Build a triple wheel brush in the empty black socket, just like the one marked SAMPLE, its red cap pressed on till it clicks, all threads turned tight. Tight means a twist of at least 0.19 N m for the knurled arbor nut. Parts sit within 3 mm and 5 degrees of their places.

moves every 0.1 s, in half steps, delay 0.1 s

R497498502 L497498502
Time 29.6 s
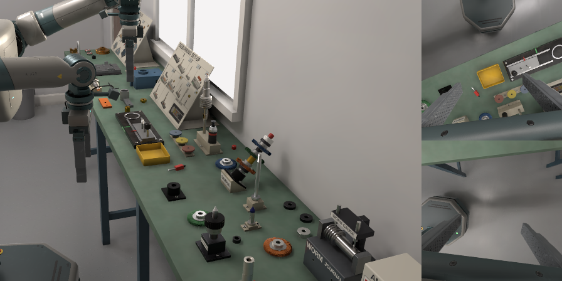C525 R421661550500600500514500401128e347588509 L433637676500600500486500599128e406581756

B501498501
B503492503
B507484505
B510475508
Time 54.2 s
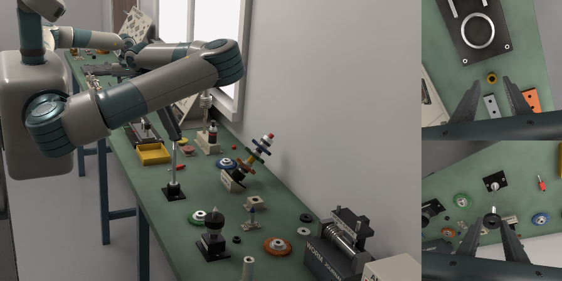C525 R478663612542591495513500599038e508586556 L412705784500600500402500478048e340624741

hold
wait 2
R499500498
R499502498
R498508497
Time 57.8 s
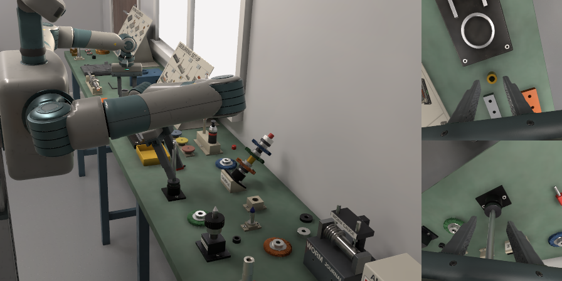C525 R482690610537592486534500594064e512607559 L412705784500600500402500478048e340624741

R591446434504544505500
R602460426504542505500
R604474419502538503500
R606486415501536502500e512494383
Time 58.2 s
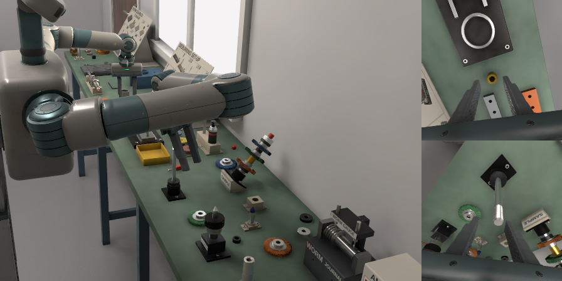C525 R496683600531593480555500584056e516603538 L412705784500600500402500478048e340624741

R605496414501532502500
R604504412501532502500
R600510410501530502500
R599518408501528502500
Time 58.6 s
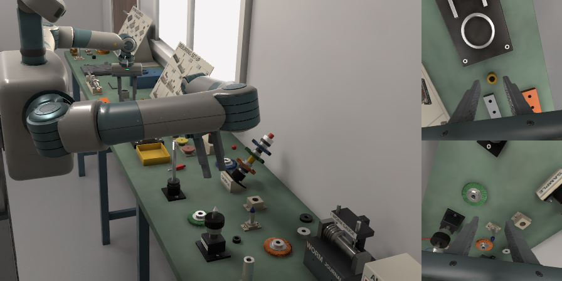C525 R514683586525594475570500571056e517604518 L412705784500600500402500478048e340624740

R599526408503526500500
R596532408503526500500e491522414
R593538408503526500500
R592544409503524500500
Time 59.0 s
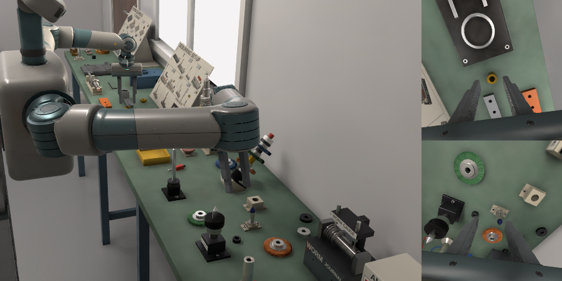C525 R533688568518594473582501557056e515608503 L412705784500600500402500478048e340624741

R590550410503524500500
R586554411502524499500
R578556417502522499500
R568554427502518499500
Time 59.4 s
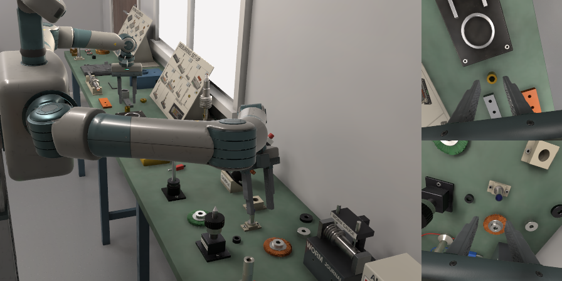C525 R546696555514595472589501547056e513615493 L412705784500600500402500478048e340624741

R552546443502514499500
R537534460502510499500e497512490
R520518477e499508496
R509506488e500502500
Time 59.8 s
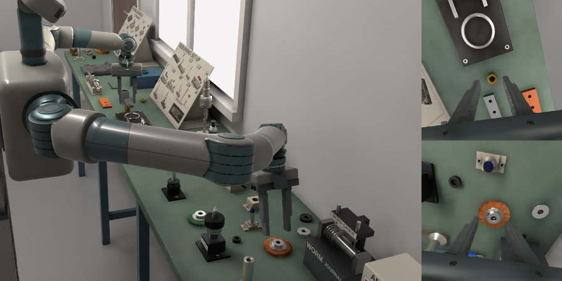C525 R555704546511595471592501539056e513618490 L412705784500600500402500478048e340624740

hold
hold
hold
hold
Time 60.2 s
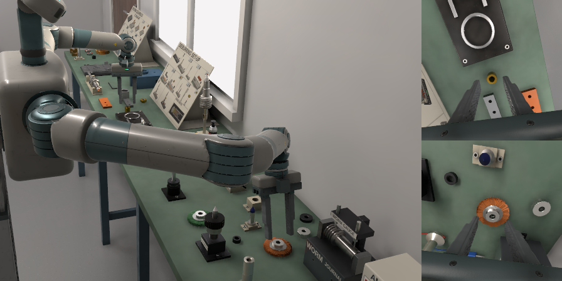C525 R555704545512595472592500539056e512618489 L412705784500600500402500478048e340624741

R500508497
R500518497
R500526497
R500528497
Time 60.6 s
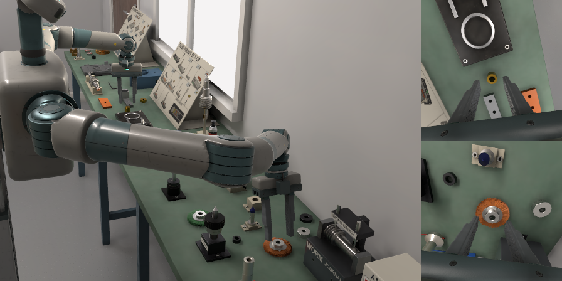C525 R556707545512595472592500539056e513620490 L412705784500600500402500478048e340624741

R499524498
R498518497
R498510497
hold
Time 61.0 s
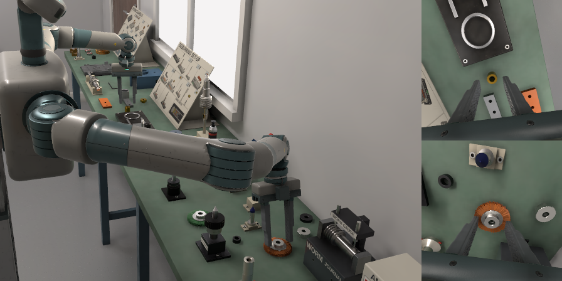C525 R555711545512595471592500539056e513622490 L412705784500600500402500478048e340624741

R499502498
R499500498500500500460
R499500498500500500460
R500498497500500500460
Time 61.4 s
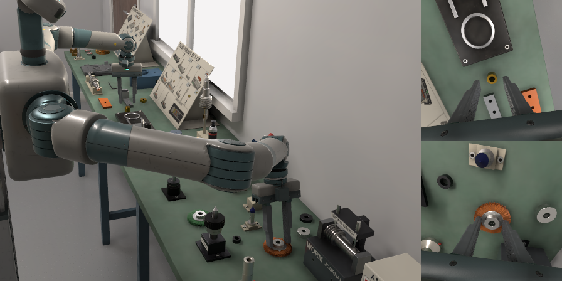C525 R555711545512595471592500539031e513622490 L412705784500600500402500478048e340624741

R500498497500500500490
R500498497500500500490
R499498498500500500490
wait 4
R488480501
R476458508
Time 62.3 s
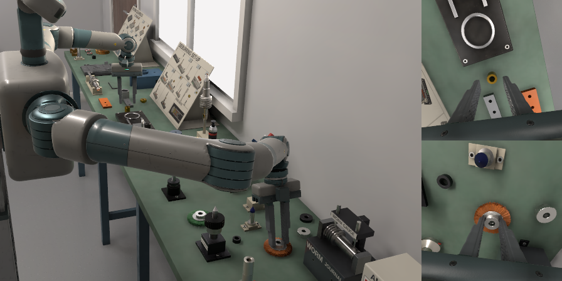C525 R556711545512595471592500539031e513622490 L412705784500600500402500478048e340624741

R459428518
R444408525e497450500
R432396533500500500500
R427394540
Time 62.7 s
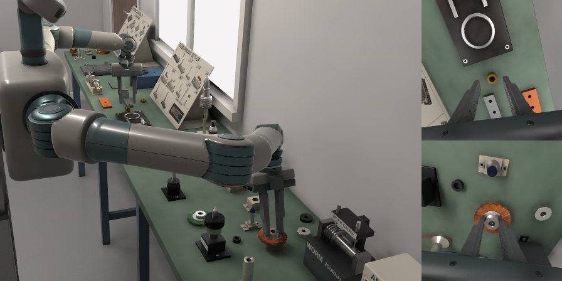C525 R549699549512595472592500539031e512614489 L412705784500600500402500478048e340624740

R422396546
R420400550
R416406555
R414412562e506446555
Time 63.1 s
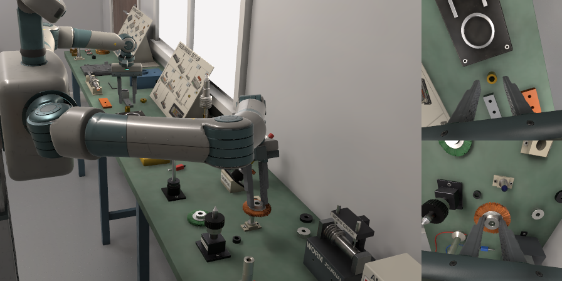C525 R536682557513595472592499539031e512606493 L412705784500600500402500478048e340624740

R410418567e506444565
R408424571e501426574
R406432575e496422585
R404440579e494426592
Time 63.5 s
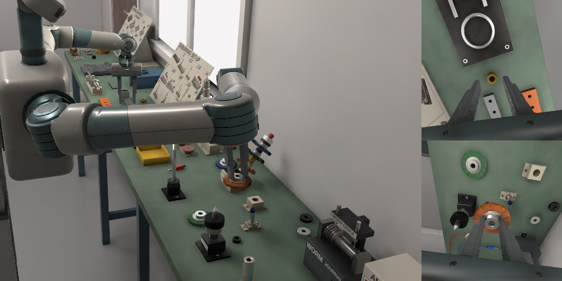C525 R521668569513595471592499539031e513594505 L412705784500600500402500478048e340624741

R402448583e494442599
R402456586e494454605
R400466587e491464612
R400474590e488470617
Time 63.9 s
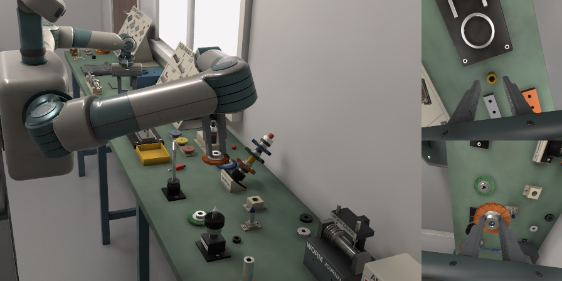C525 R505660584513595471592500539031e512585522 L412705784500600500402500478048e340624741

R400486590e484478622
R401496592e480484623
R408506587e477492620
R416514578e477498610
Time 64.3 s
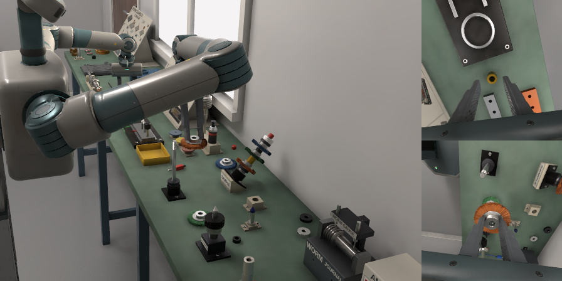C525 R489658600512595471592500539031e509581543 L412705784500600500402500478048e340624741

R434516562
R451514544
R472508523
R486504508
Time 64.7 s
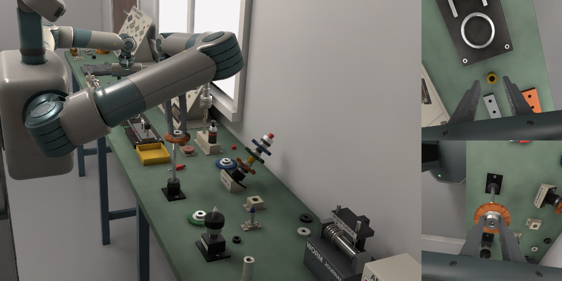C525 R478660611512595471592500539031e506581555 L412705784500600500402500478048e340623741

hold
hold
hold
hold
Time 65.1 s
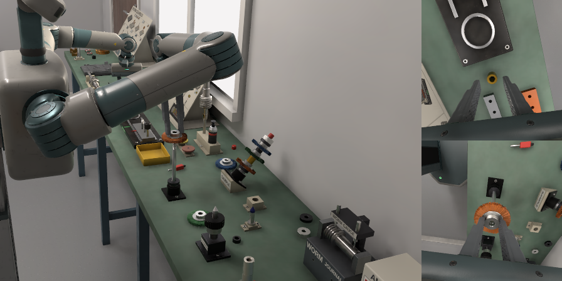C525 R477661612512595471592500539031e506581556 L412705784500600500402500478048e340623740

R499500498
R500504497
R500508497
R500512497
R500512497
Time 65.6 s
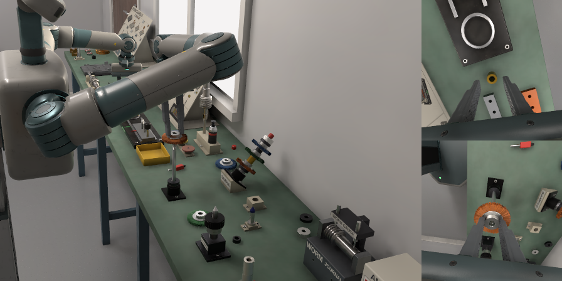C525 R477662612512595471592500539031e506582556 L412705784500600500402500478048e340623741

R498512497
hold
R498502497
hold
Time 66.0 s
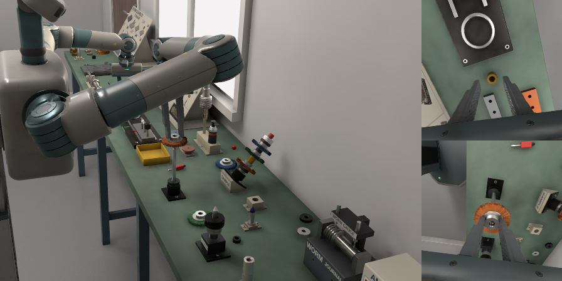C525 R477664612512595471592500539031e507583556 L412705784500600500402500478048e340623741

hold
R500522497 L498510494
R500550497 L500522493
R498584497 L500534493
R499602498e512562523 L501536494
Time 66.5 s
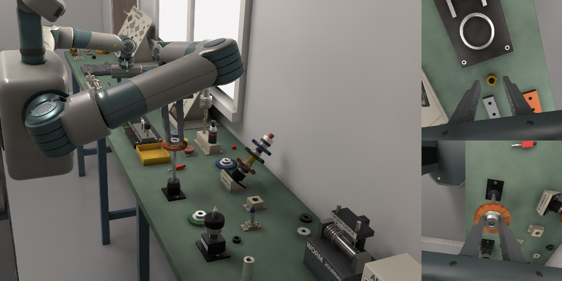C525 R477674612512595471592500539031e508588558 L412709783500600500402500478048e340624741

R498614497e512572526 L498532497
R498614497e511572524 L498522497
R498602497e510568520 L498512497
R499584498e506556518 L499506496499500498460
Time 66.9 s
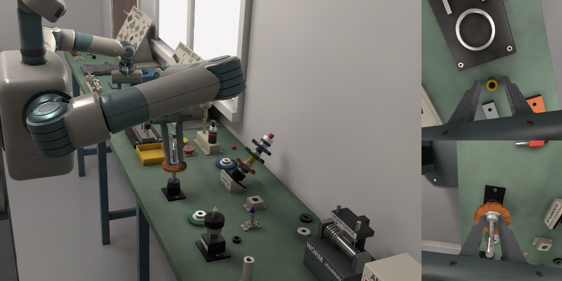C525 R477691612512595471592500539031e510600561 L412713783500600500402500478048e341625741

R500554497 L499500496499500498460
R500528497502500499525 L498498497500500500460
L498496497500500500490
L499496498500500500490
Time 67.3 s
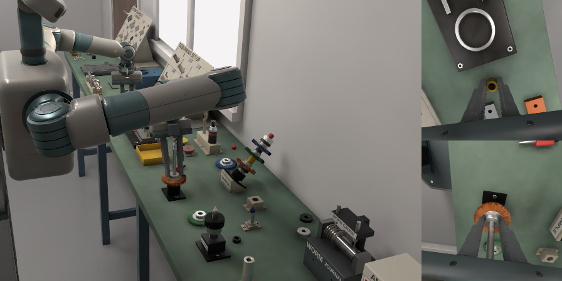C525 R477698612512595471592500539056e511604563 L412714783500600500402500478022e341625741

L499496498500500500490
hold
hold
R503482480501506502500 L498476491500498500500
R510464460504512502500 L497454482500496500500
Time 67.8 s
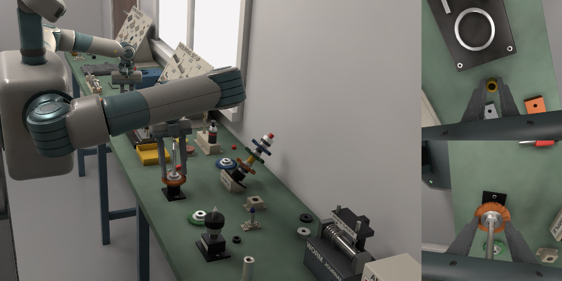C525 R477698612512595471592500539056e511604562 L412714783500600500402500478022e341625741

R526448431506520501500 L499422468502492499500
R542442409507526502500 L501398452500488500500
R559450396507530502500 L508386437500486500500
R575462394508532504500 L512388423498484501500
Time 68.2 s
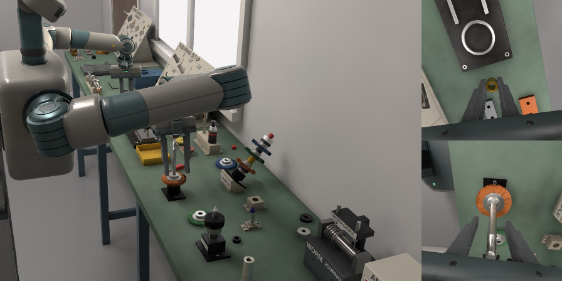C525 R482690600508596474596499527056e515599542 L412701778501600500404501473022e335623739

R586480395507532502500e511494344 L520398413498484501500
R592494399507532502500e503504350 L525406404498484501500
R596506401507530500500e496512358 L529416396498484501500
R596512405507530500500e490520367 L534424389498484501500
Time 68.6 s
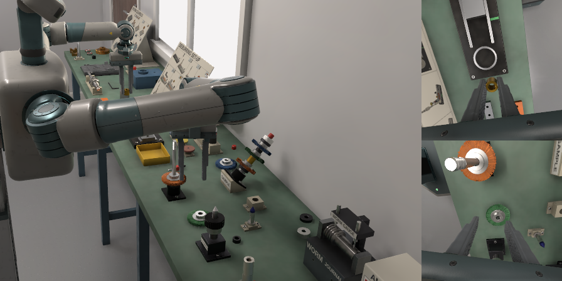C525 R497687583502597477600500509056e516599515 L416684764500600501407501464022e334622739

R596518411507528500500 L540434383498484501500
R590520420506526498500 L542442379498484501500
R574518435504520499500 L545450376497486500500e548480511
R556514451503514498500 L546458375497486500500e554476512
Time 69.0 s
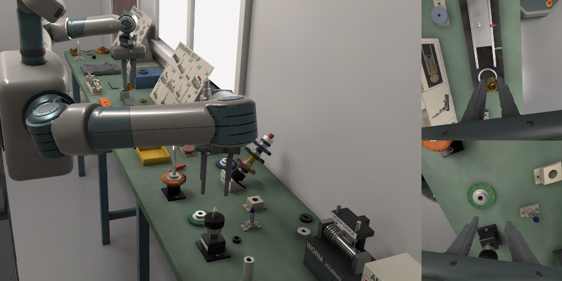C525 R513690568498598482600501492056e513603496 L422673744500600501410500455022e339620740

R531508472 L548464374497486500500e565470514
L550468373498486501500
L551470372498486501500
L551476372497486500500
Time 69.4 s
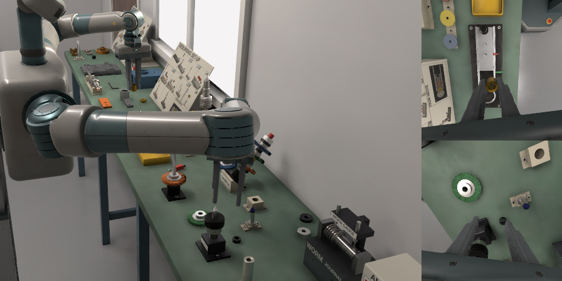C525 R518691563498598483599500488056e512604492 L430667723500600501414500448022e351615742

L553480370497488500500
L552482369497488500500e613460500
L554484369499488498500e619456496
L553486370499488498500e623452488
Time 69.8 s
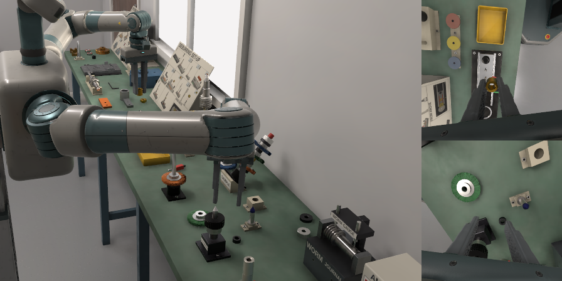C525 R518691563498598483599500488056e512604493 L439664702500600501419500442022e369608743

L554488369497488500500
L552490369497488500500
R499498498 L553492370498488501500
L553494370498488501500
